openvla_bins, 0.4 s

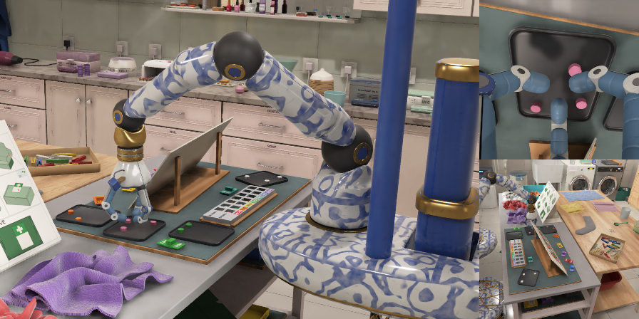R -250 142 1604, -2 97 26, -71 -19 68, 23, tips 0 -19 132, 17 10 133, -17 10 132. Base. Camera 608, 4 -96 -26

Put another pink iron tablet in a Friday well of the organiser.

115 145 130 127 126 128 42 128 128 128 128 128 128 128 128 128 128 128 128
